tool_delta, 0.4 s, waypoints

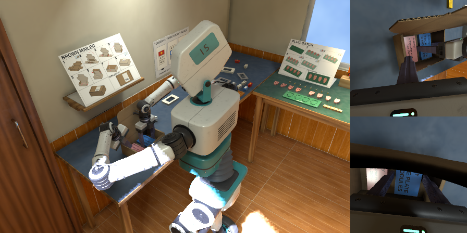R -210 1147 1339, 1 100 0, 59 0 81, 86. L -296 1057 1202, 24 84 48, 51 -53 68, 0. Base. Camera 1167, -2 58 81, 100 4 0

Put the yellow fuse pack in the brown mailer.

R499500488500500500501 L500500500 B500500500
